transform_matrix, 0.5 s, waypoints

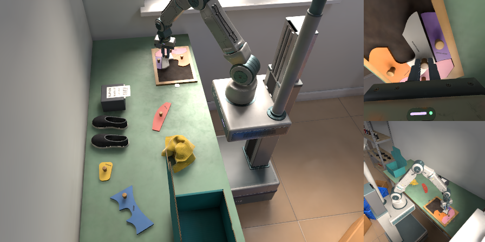R 377 -393 840, -4 -10 -99, 92 -39 0, 16. Base. Camera 535 1014 1936, -12 -63 -77, -99 16 1
matrix: 0.391 0.919 -0.042 0.377 0.914 -0.393 -0.099 -0.393 -0.108 0.001 -0.994 0.840; gripper: 0.016
base: 0.000 0.000 0.000

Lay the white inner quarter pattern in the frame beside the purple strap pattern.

matrix: 0.390 0.920 -0.051 0.379 0.915 -0.393 -0.096 -0.396 -0.109 -0.009 -0.994 0.829; gripper: 0.000
